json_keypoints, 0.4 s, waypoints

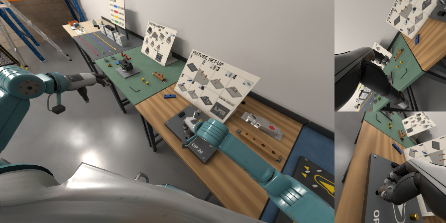R 391 -13 77, 0 0 -100, 90 43 0, 16, tips 15 30 124, 24 61 125, 6 62 125. L 399 418 242, 36 18 -91, -85 46 -25, 96, tips 15 12 123, 21 -106 124, 4 -106 125. Base. Camera 112 20 576, 60 16 -78, 26 -97 0
{"right": {"points": [390.3, -13.7, 196.7, 374.4, -21.1, 76.6, 406.9, -5.4, 76.8], "thumb": [14.7, 30.2, 123.7], "index": [23.5, 61.0, 125.0], "middle": [6.3, 61.7, 125.0]}, "left": {"points": [354.8, 396.3, 351.1, 349.0, 444.8, 227.1, 448.1, 391.9, 256.1], "thumb": [15.1, 12.0, 123.1], "index": [21.2, -105.6, 124.2], "middle": [4.1, -106.2, 125.3]}, "base": [0.0, 0.0, 0.000]}

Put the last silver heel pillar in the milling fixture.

{"right": {"points": [390.0, -10.9, 193.3, 381.0, -16.7, 73.4, 400.1, -7.5, 73.3], "thumb": [16.1, 47.2, 118.6], "index": [22.4, 53.1, 122.5], "middle": [5.9, 53.4, 121.6]}, "left": {"points": [354.8, 396.2, 351.1, 349.1, 444.6, 227.1, 448.2, 391.8, 256.1]}, "base": [0.3, 0.1, 0.000]}
